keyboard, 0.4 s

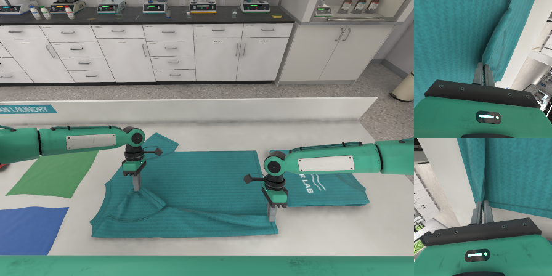R 234 666 199, 0 81 -58, -1 58 81, 5. L -279 653 308, 0 81 -58, 1 -58 -81, 3. Base. Head 0 49. Camera 1505, 0 75 66, 100 0 0

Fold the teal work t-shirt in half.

R> f4 w3 k2 z2 L> f19 w7 k2 x3
